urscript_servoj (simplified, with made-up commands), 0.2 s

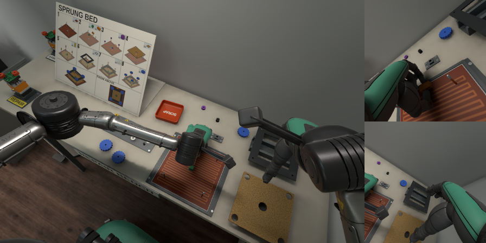R joints 76 56 -36 115 -115 103 -139, 494 -245 240, 0 0 -100, 100 0 0, 96, tips 15 -12 123, 21 106 124, 4 106 125, -13 107 122, -28 104 102. L joints 83 9 -88 87 37 -87 87, 541 -73 5, 5 1 -100, -99 -15 -5, 9, tips 17 -30 107, 18 -63 108, 7 -45 63, -10 -42 56, -22 -41 51. Torso joints 253. Base. Camera 240 -152 603, 49 26 -83, 52 -85 4
right: servoj([1.3323, 0.9782, -0.6294, 2.0027, -2.0114, 1.7937, -2.4181])
right: rq_move(0)
right: set_thumb([0.015, -0.012, 0.123])
right: set_index([0.021, 0.106, 0.124])
right: set_middle([0.004, 0.106, 0.125])
right: set_ring([-0.013, 0.107, 0.122])
right: set_little([-0.028, 0.104, 0.102])
left: servoj([1.4546, 0.1629, -1.5309, 1.5239, 0.6495, -1.5237, 1.5232])
left: rq_move(231)
left: set_thumb([0.017, -0.030, 0.107])
left: set_index([0.018, -0.063, 0.108])
left: set_middle([0.007, -0.045, 0.063])
left: set_ring([-0.010, -0.042, 0.056])
left: set_little([-0.022, -0.041, 0.051])
set_torso([0.253])
set_base([0.000, 0.000, 0.0000])

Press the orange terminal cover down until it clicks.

left: servoj([1.4627, 0.1565, -1.5131, 1.5157, 0.6749, -1.5371, 1.5049])
left: rq_move(233)
left: set_thumb([0.018, -0.030, 0.107])
left: set_middle([0.007, -0.043, 0.071])
left: set_ring([-0.010, -0.041, 0.061])
left: set_little([-0.021, -0.039, 0.056])
set_base([0.000, 0.000, -0.0001])
